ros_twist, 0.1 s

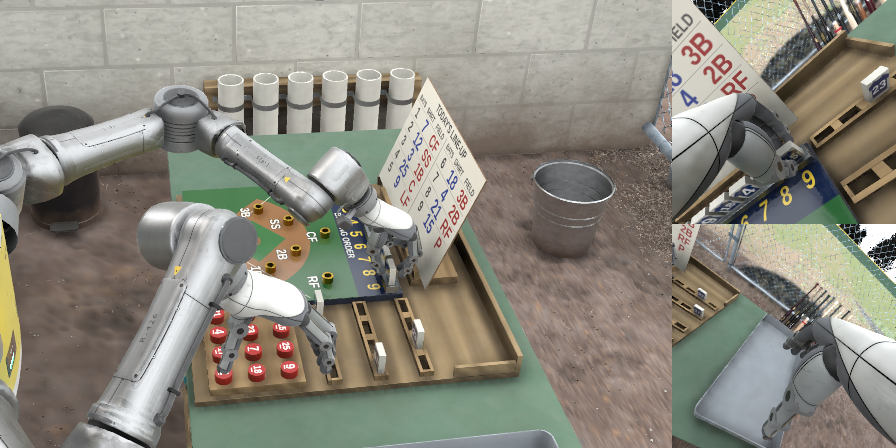R 494 -302 1190, 0 0 -100, 100 0 0, 104, tips 9 -10 133, 25 112 135, 7 113 135, -11 113 131. L 787 199 919, 2 3 -100, -100 9 -2, 21, tips 15 -32 134, 26 -69 135, 7 -69 135, -11 -43 69. Base. Camera 363 -1216 2039, 18 80 -57, 98 -18 5

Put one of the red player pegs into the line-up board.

right_twist: {linear: {x: 0.000, y: 0.000, z: 0.000}, angular: {x: 0.00, y: 0.00, z: 0.00}}
right_gripper: {position: 0.104}
right_thumb: {thumb_x: 0.000, thumb_y: 0.000, thumb_z: 0.000}
right_index: {index_x: 0.000, index_y: 0.000, index_z: 0.000}
right_middle: {middle_x: 0.000, middle_y: 0.000, middle_z: 0.000}
right_ring: {ring_x: 0.000, ring_y: 0.000, ring_z: 0.000}
left_twist: {linear: {x: -0.011, y: -0.007, z: 0.129}, angular: {x: 0.00, y: 0.01, z: 0.04}}
left_gripper: {position: 0.034}
left_thumb: {thumb_x: 0.001, thumb_y: 0.010, thumb_z: 0.000}
left_index: {index_x: 0.000, index_y: 0.000, index_z: 0.000}
left_middle: {middle_x: 0.000, middle_y: -0.011, middle_z: -0.001}
left_ring: {ring_x: 0.000, ring_y: 0.000, ring_z: 0.000}
cmd_vel: {linear: {x: 0.000, y: 0.000}, angular: {z: 0.00}}
